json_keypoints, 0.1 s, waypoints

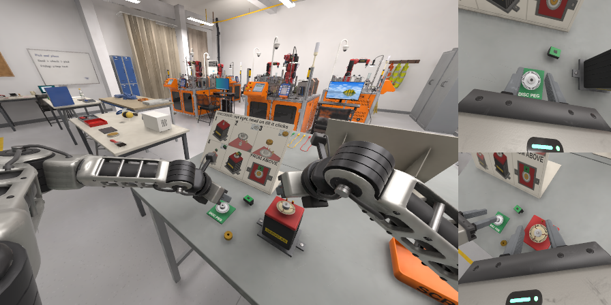R 465 56 1028, 55 37 -75, 56 -83 0, 44. L 455 259 926, 63 -14 -76, -22 -98 0, 44. Base. Camera 120 45 1301, 77 43 -47, 49 -87 0
{"right": {"points": [399.2, 11.6, 1118.7, 446.8, 82.2, 1028.4, 482.4, 28.9, 1028.2]}, "left": {"points": [379.5, 276.0, 1017.3, 448.3, 228.0, 925.7, 462.2, 290.6, 925.8]}, "base": [0.0, 0.0, 0.000]}

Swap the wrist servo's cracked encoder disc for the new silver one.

{"right": {"points": [399.3, 11.3, 1114.7, 448.9, 78.8, 1024.3, 480.3, 32.3, 1024.2]}, "left": {"points": [379.7, 276.0, 1013.5, 449.2, 231.8, 921.8, 461.2, 286.7, 921.7]}}
